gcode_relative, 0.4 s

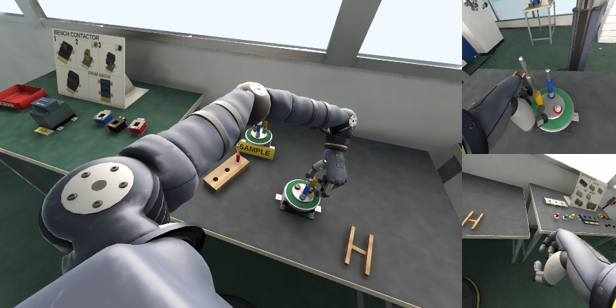R 360 -400 241, 0 26 -97, 100 0 0, 11, tips 17 28 106, 18 66 108, 6 43 74, -10 40 66, -21 39 59. L 513 155 83, -37 20 -91, 49 87 -1, 5, tips 20 -32 107, 18 -59 108, 7 -45 63, -10 -41 57, -22 -41 52. Base. Head 50 47. Camera 103 60 606, 44 52 -73, 76 -65 0

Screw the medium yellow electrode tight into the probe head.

T1 G91 G1 X0.0 Y0.0 Z0.0 A0.0 B0.0 C0.0 S10.9
T2 G91 G1 X-0.3 Y-0.3 Z0.7 A0.2 B0.1 C-15.4 S0.0
T2 M100 (little) -0.6 -1.6 -1.4
